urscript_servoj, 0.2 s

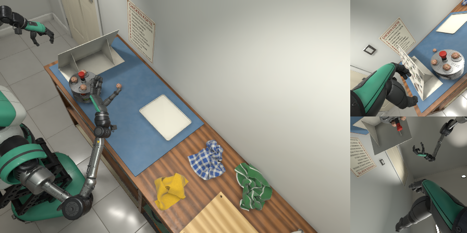R joints 78 78 -42 117 -8 18 -1, 534 -187 466, 83 27 49, -24 96 -11, 96, tips 15 -12 123, 21 106 124, 4 106 125, -13 107 122, -28 104 102. L joints 136 76 -81 102 97 -95 19, 453 349 348, 1 0 -100, -98 17 -1, 56, tips 15 -11 124, 24 -83 125, 7 -82 125, -10 -40 66, -22 -39 60. Torso joints 206. Base. Camera 227 -820 1354, 42 31 -85, 74 -65 13
servoj([1.3581, 1.3566, -0.7392, 2.0387, -0.1456, 0.3103, -0.0122]) # right
rq_move(0) # right
set_thumb([0.015, -0.012, 0.123]) # right
set_index([0.021, 0.106, 0.124]) # right
set_middle([0.004, 0.106, 0.125]) # right
set_ring([-0.013, 0.107, 0.122]) # right
set_little([-0.028, 0.104, 0.102]) # right
servoj([2.3774, 1.3339, -1.4195, 1.7837, 1.6942, -1.6588, 0.3236]) # left
rq_move(105) # left
set_thumb([0.015, -0.011, 0.124]) # left
set_index([0.024, -0.083, 0.125]) # left
set_middle([0.007, -0.082, 0.125]) # left
set_ring([-0.010, -0.040, 0.066]) # left
set_little([-0.022, -0.039, 0.060]) # left
set_torso([0.206])
set_base([0.000, 0.000, 0.0000])

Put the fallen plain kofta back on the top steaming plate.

servoj([1.2759, 1.3275, -0.6603, 2.0730, 0.1219, 0.1249, 0.1709]) # right
rq_move(106) # left
set_middle([0.007, -0.083, 0.125]) # left
set_little([-0.021, -0.039, 0.060]) # left
set_base([0.000, 0.000, 0.0002])
